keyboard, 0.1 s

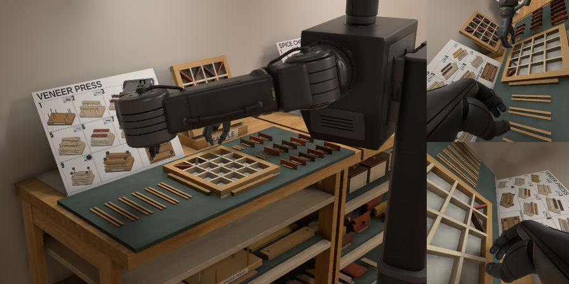R 8 630 1693, -12 98 17, -96 -8 -26, 12, tips 13 27 105, 20 52 105, 5 51 105, -8 33 56, -18 33 51. L -150 541 1382, 0 100 0, -2 0 -100, 13, tips 13 -27 105, 20 -52 106, 5 -52 105, -8 -34 56, -18 -33 50. Base. Camera 705, 0 35 94, 100 0 0

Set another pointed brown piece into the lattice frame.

R> d14 f2 w17 q3 j1
